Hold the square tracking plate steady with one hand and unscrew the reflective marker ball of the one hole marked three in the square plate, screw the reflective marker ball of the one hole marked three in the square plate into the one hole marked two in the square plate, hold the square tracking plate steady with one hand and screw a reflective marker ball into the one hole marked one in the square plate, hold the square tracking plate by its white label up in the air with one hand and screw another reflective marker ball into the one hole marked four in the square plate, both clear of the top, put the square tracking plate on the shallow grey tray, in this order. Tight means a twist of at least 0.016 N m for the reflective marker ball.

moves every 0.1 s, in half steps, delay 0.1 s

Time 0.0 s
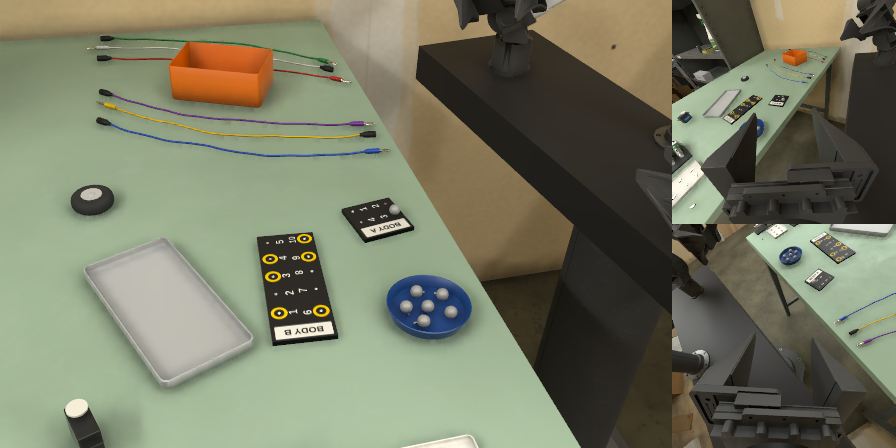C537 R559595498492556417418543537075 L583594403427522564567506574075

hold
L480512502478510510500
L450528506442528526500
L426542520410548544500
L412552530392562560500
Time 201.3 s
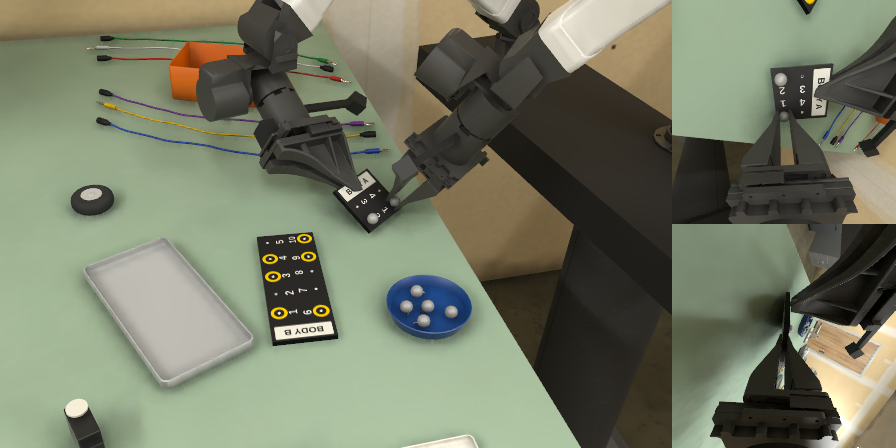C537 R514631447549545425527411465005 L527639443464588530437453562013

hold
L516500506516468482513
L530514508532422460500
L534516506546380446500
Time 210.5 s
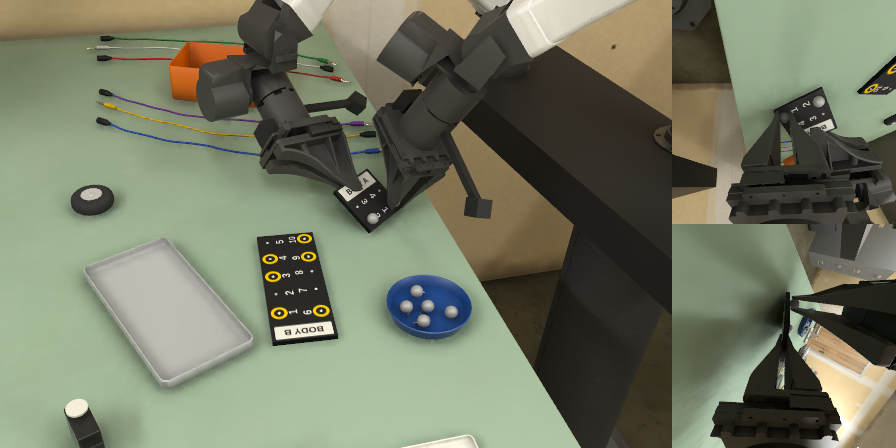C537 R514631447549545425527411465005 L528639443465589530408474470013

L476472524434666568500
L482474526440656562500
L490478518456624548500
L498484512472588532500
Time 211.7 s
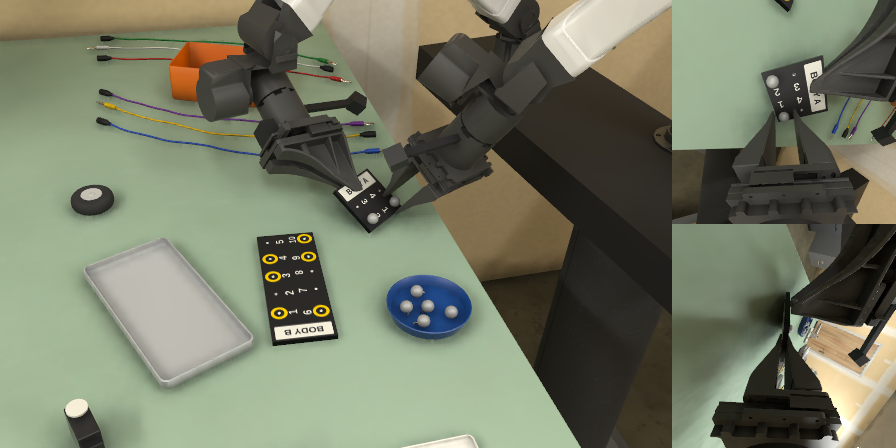C537 R514631447549545425527411465005 L527640444465589530440454566026

L530512506552358442500
L526512504558340438500
L526516498560330432500
L526516500564326430500
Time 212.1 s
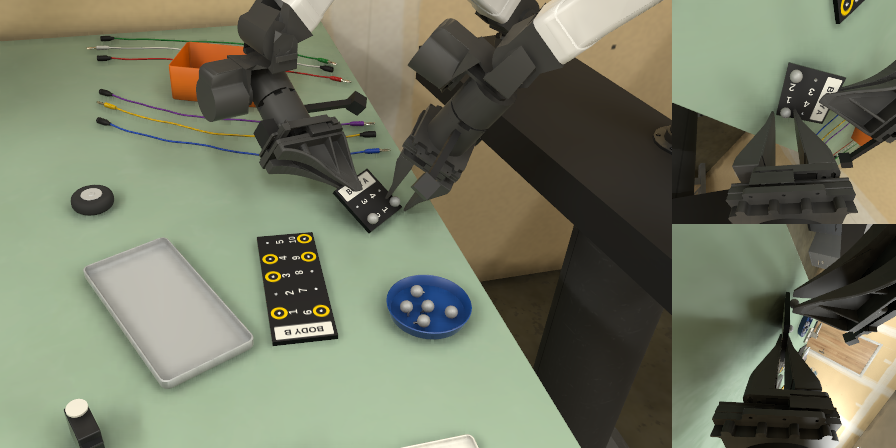C537 R514631447549545425527411465005 L528639444465589531409461510026

L522514502564326430500
L518510504564326430500
L516508510564328432500
L510506516566330434500
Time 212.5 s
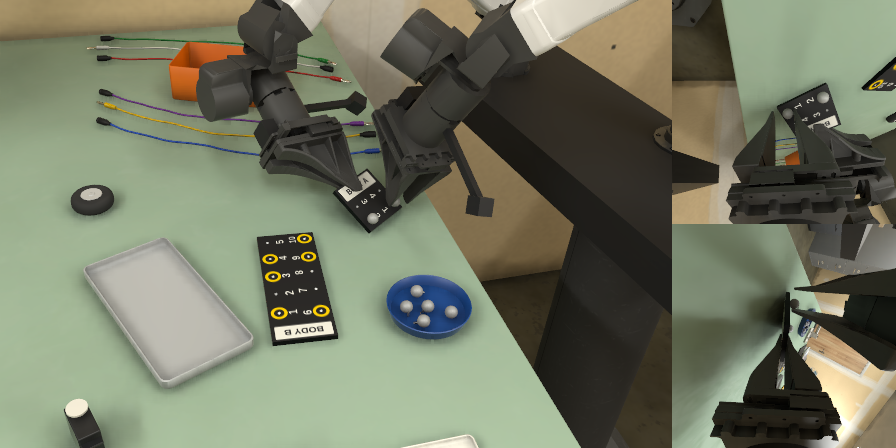C537 R514631447549545425527411465005 L529639444466589531430498428026

L506502520568332434500
L496494520572332438500
L486484520574332442500
L480480518574332444500
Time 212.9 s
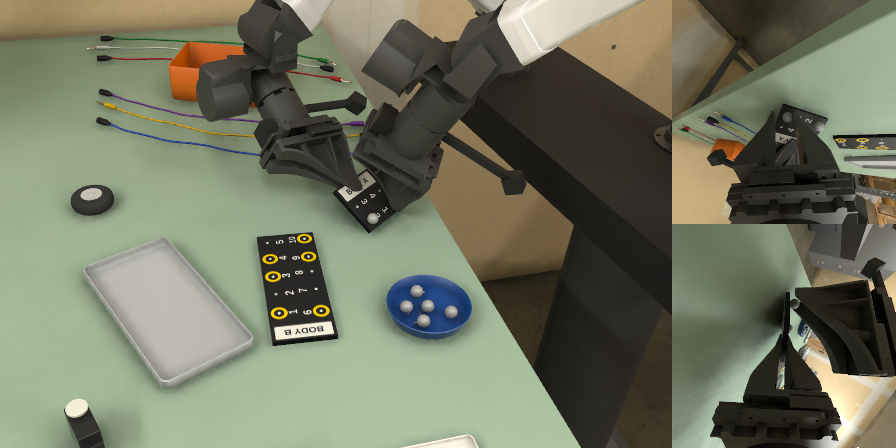C537 R514631447549545425527411465005 L529638444466588531491530405026

L480480516576334444500
L480478512576334444500
L474470510576334446500
L470464508572336450500
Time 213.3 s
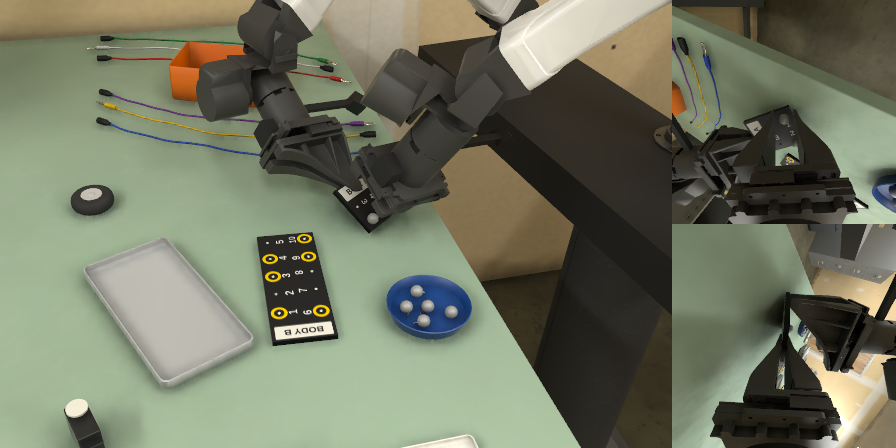C537 R514631447549545425527411465005 L529640444466589531564546438026

L472468504568346454497
L484476506552378464500
L494484506534416476497
L496492508518448486500
